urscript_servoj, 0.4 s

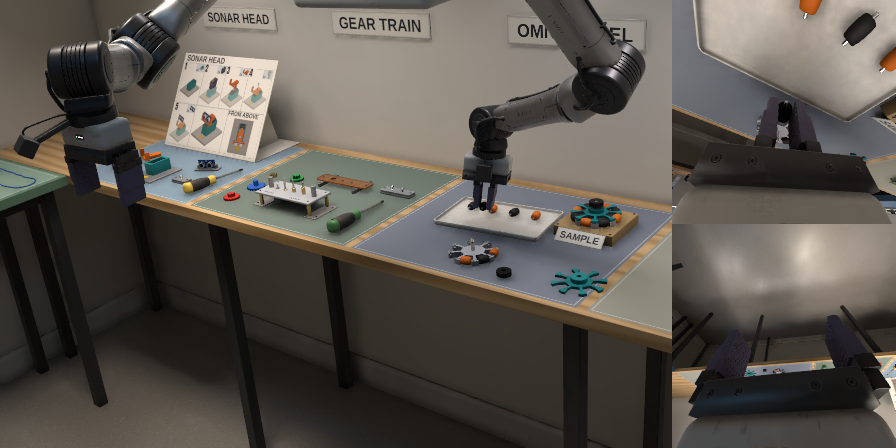R joints 59 6 -52 63 47 -101 41, 630 -56 1204, 0 0 -100, 0 -100 0, 94. L joints -27 27 -93 92 -40 -67 -54, -188 80 891, 13 -8 -99, -29 95 -12, 17. Torso joints 730. Base. Camera 1293 938 1600, -69 -60 -39, -61 78 -11
servoj([1.0348, 0.1109, -0.9072, 1.0963, 0.8133, -1.7715, 0.7189]) # right
rq_move(0) # right
servoj([-0.4725, 0.4723, -1.6275, 1.6130, -0.6976, -1.1756, -0.9468]) # left
rq_move(210) # left
set_torso([0.730])
set_base([0.000, 0.000, 0.0000])

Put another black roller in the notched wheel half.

servoj([-0.5006, 0.5528, -1.5519, 1.6743, -0.7971, -1.0906, -0.6693]) # left
rq_move(223) # left
set_base([0.000, 0.000, -0.0004])
